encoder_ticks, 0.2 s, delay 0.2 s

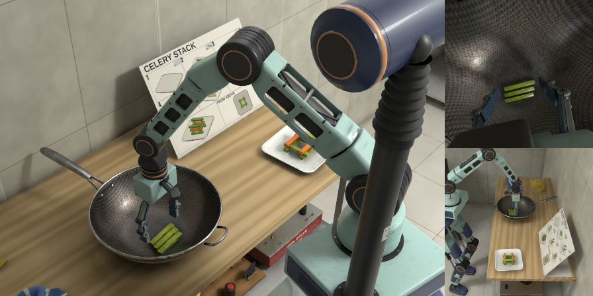R joints -28 49 4 97 -5 34 16, 470 269 45, -1 0 -100, 33 -94 0, 100. Torso joints 412. Base. Camera -525 738 1204, 64 -43 -64, -56 -83 0
1727,2607,2096,3152,1990,2438,2228,100,412,0,0,2048

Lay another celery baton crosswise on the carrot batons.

1728,2631,2095,3153,1989,2409,2227,100,412,0,0,2048
